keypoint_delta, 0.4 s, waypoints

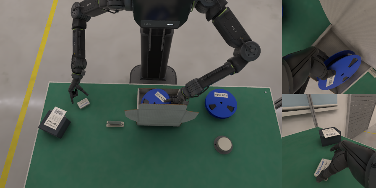R -373 1139 488, 39 68 -61, -84 0 -54, 57, tips 13 -8 104, 13 87 105, 5 37 63, -8 34 56, -18 33 50. L 131 1078 431, -90 44 5, -44 -89 11, 20, tips 12 -21 104, 16 -54 106, 3 -54 105, -10 -53 102, -24 -51 92. Base. Camera 1194, -1 91 41, 100 1 0

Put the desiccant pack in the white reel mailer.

R500500500t500500500i500500500m501500501r501499500l500500500 L500527501507516498495489501t499484495i501511496m500505498r500502499l501503499
